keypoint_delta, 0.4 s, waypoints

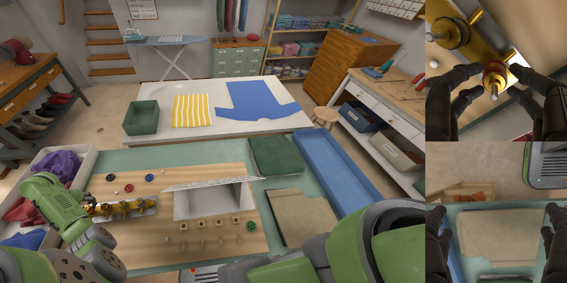R 487 664 47, 0 100 0, -99 0 -10, 126, tips 18 -74 147, 18 74 147, -18 74 147, -18 -74 147. L -595 759 230, 0 100 0, -57 0 -82, 34, tips 18 25 146, 18 -25 146, -18 -25 146, -18 24 146. Base. Camera 850, 0 76 65, 100 0 0

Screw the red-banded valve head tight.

R500500500500500500500500500i500500500m500500500r500500500 L501500501550501489449501509t500500500i500499500m500500500r500500500 B500500500
